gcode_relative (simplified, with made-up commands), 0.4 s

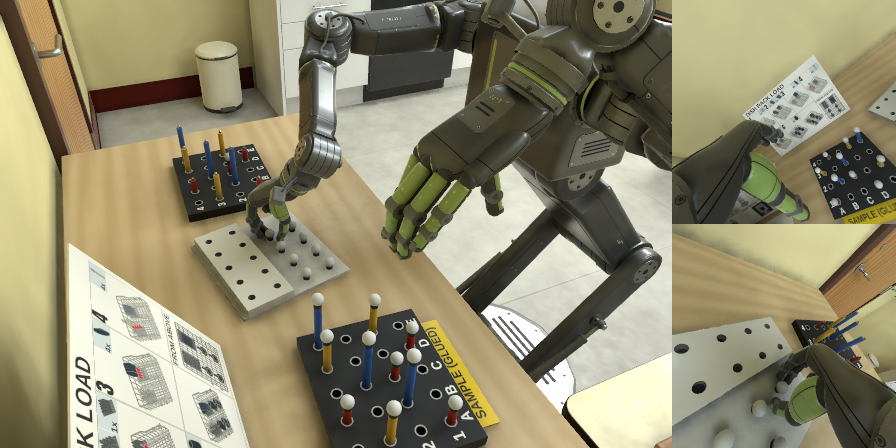R 549 -83 25, -1 0 -100, 65 -76 -1, 26, tips 15 26 124, 24 67 126, 6 67 126, -10 40 66, -21 39 59. L 477 370 359, 0 0 -100, -100 0 0, 96, tips 15 12 123, 21 -106 124, 4 -106 125, -13 -107 122, -28 -104 102. Base. Camera 736 717 678, -30 -73 -61, -93 38 0

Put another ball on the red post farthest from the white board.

T1 G91 G1 X0.0 Y0.0 Z0.0 A0.0 B0.0 C0.0 S15.5
T1 M100 (thumb) 0.2 4.6 -0.3
T1 M100 (index) -0.3 -5.2 0.0
T1 M100 (middle) 0.0 -6.1 0.0
